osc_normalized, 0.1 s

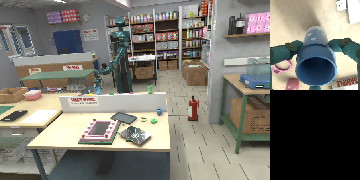R 230 -483 117, 4 -6 -100, 99 14 3, 45, tips 0 -30 152, 28 16 152, -26 15 152. Base. Camera 2325 -854 827, -86 37 -35, 42 90 -9

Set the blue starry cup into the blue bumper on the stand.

[0.079, -0.006, 0.009, -0.065, -0.067, -0.179, 0.59, 0.000, 0.000, 0.000, 0.000, 0.000, 0.000, 0.000, 0.000, 0.000, 0.000, 0.000, 0.000]
